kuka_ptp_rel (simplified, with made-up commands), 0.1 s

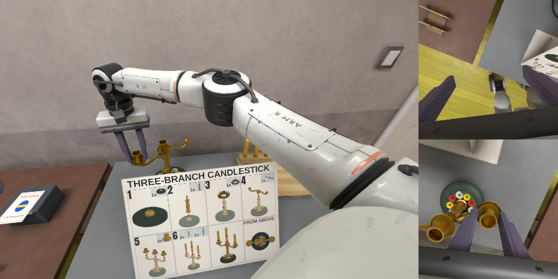R joints 95 8 -99 40 -81 89 54, 625 -128 203, 0 0 -100, 39 92 0, 39. L joints 126 33 -105 86 -60 97 -128, 470 170 384, 0 0 -100, 0 -100 0, 128. Torso joints 373. Base. Head -38 37. Camera 139 -53 596, 63 -49 -60, -61 -79 0

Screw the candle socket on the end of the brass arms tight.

R: PTP_REL {A1 -0.01, A2 -0.02, A3 0.00, A4 -0.02, A5 -0.02, A6 0.01, A7 -0.39}
R: GRIP(0.0)
